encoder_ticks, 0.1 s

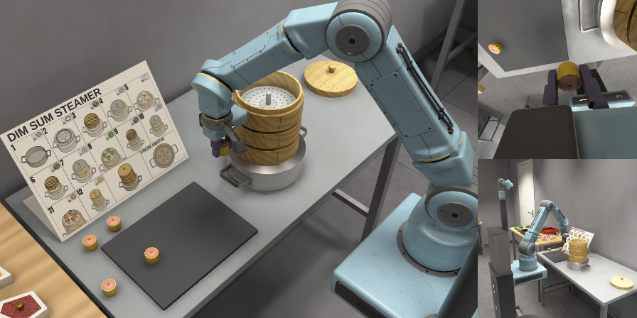R joints -22 33 1 99 -15 56 9, 537 206 224, 0 1 -100, 0 -100 -1, 31. Torso joints 535. Base. Camera -119 817 1085, 49 -51 -70, -72 -70 1
1794,2425,2062,3176,1875,2680,2150,31,535,0,0,2048

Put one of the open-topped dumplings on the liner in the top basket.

1826,2374,2056,3174,1850,2748,2095,31,535,0,0,2048
